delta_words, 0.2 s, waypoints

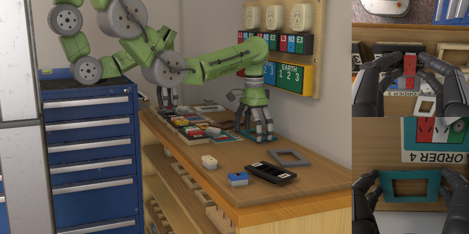R 233 362 1180, 0 100 0, -35 0 94, 111, tips 18 -64 148, 18 63 147, -18 63 147, -18 -64 147. L -40 329 1442, 0 100 0, -30 0 95, 26, tips 18 21 147, 18 -21 147, -18 -21 146, -18 21 147. Base. Camera 391, -1 25 97, 100 2 0

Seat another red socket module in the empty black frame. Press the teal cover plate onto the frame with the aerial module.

R down 1 tipaway 0 close 14t500508501i500485502m500485503r500516503 L right 2 up 13 close 3t500497500i500503500m500502500r500497500 B500500500
